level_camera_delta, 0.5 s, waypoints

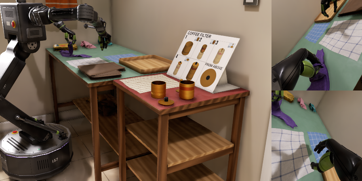R -238 348 2047, 1 100 8, 24 -8 97, 39, tips 15 20 125, 24 74 126, 6 74 125, -10 41 66, -21 39 59. L -524 354 2262, 0 100 1, -100 0 -7, 0, tips 15 -41 122, 23 -55 125, 5 -54 124, -10 -42 56, -22 -42 51. Base. Camera 1243, 0 31 95, 100 1 0

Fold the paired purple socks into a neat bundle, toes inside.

R499499500499500500499t500500500i500500500m500500500r500500500l500500500 L540485505501459499500t503478490i498513495m500509496r501501501l501502501
